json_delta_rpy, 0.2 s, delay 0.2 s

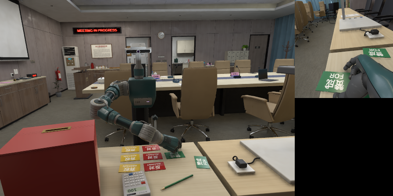R 463 167 16, -61 24 -75, 35 94 2, 43, tips 15 7 125, 15 87 125, 6 43 75, -10 40 66, -21 39 60. Camera 1323 -25 511, -97 6 -23, 7 100 -3

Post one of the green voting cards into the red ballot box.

{"arm": {"position": {"x": -0.1, "y": 0.3, "z": -1.4}}}
